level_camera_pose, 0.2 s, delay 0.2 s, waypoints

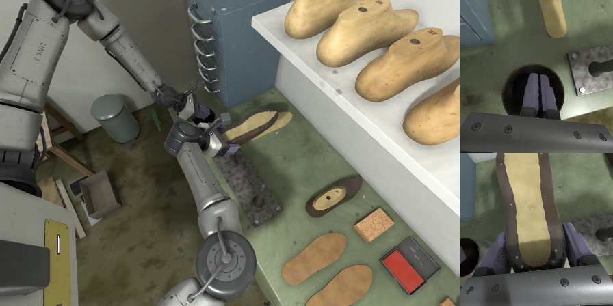R -29 604 385, 66 65 39, 51 0 -86, 70. L -120 671 549, 67 73 12, 18 0 -98, 2. Base. Camera 1645, -3 87 49, 100 3 0
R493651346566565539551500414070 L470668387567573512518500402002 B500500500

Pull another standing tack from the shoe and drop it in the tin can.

R496652347566564539551500414058 L471667388567573512518500402024
